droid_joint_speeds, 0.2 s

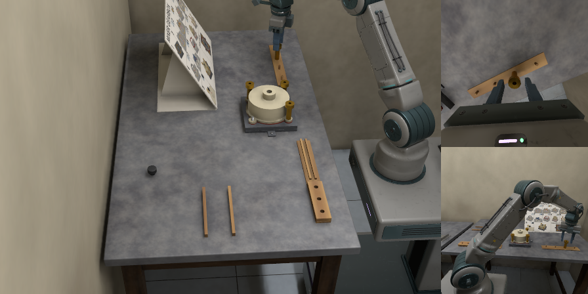R joints 63 37 5 75 -4 68 -35, 361 -515 70, 0 0 -100, -38 -93 0, 44. Torso joints 409. Base. Camera 657 1277 1161, -4 -75 -66, -100 5 0

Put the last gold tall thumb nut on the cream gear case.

[0.00, 0.00, 0.00, 0.04, 0.00, -0.05, 0.00, 0.60, 0.000, 0.000, 0.000, 0.00]
